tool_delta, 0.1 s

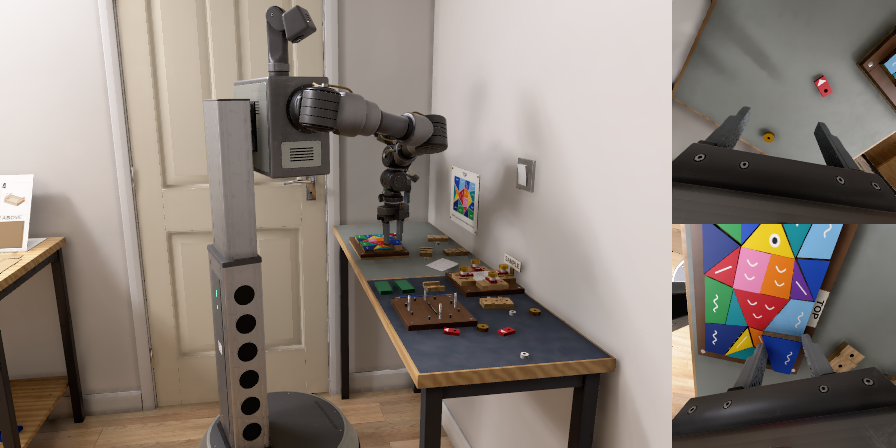R 195 475 1752, 0 100 0, 81 -1 59, 48. L 244 433 2067, 0 100 0, -82 0 -58, 90. Base. Camera 527, 0 23 97, 100 1 0

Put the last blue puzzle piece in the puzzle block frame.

R501500506500500500494 L500500500 B500500500
